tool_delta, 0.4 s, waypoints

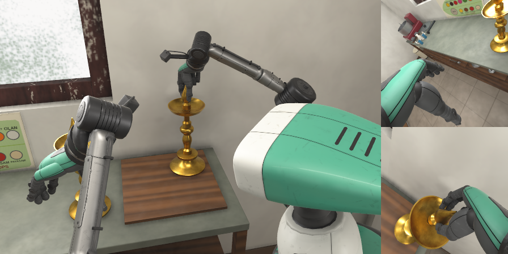R -17 481 1052, 0 100 -2, -30 2 95, 28, tips 14 25 124, 23 68 125, 6 68 125, -9 40 61, -21 40 54. L -219 431 488, 0 100 0, 94 0 -35, 96, tips 15 12 123, 21 -106 124, 4 -106 125, -13 -107 122, -28 -104 102. Base. Camera 1568, 0 50 87, 100 1 0

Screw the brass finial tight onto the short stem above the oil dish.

R501500499499500548504t500497500i500503500m500502500r500500501l500500501 L500500500 B500500500
